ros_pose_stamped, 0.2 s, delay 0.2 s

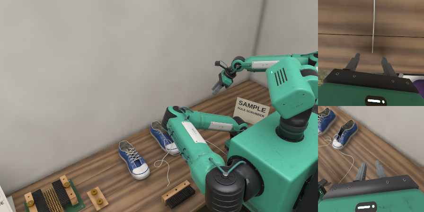R 656 -328 251, 37 40 -84, 75 -66 1, 29. L 354 -201 33, -8 2 -100, -15 -99 0, 67. Base. Camera -200 650 1073, 67 -46 -59, -58 -81 -3
right_pose: {position: {x: 0.6559, y: -0.3283, z: 0.2509}, orientation: {x: -0.874, y: -0.395, z: -0.259, w: 0.109}}
right_gripper: {position: 0.0287}
left_pose: {position: {x: 0.3542, y: -0.2009, z: 0.0331}, orientation: {x: -0.996, y: 0.077, z: 0.043, w: 0.005}}
left_gripper: {position: 0.0673}
base: {forward: 0.0000, left: 0.0000, turn_left: 0.000}

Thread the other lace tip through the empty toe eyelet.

right_pose: {position: {x: 0.6559, y: -0.3266, z: 0.2515}, orientation: {x: -0.875, y: -0.395, z: -0.259, w: 0.109}}
left_pose: {position: {x: 0.3552, y: -0.1989, z: 0.0321}, orientation: {x: -0.996, y: 0.077, z: 0.043, w: 0.005}}
base: {forward: 0.0000, left: -0.0001, turn_left: 0.000}
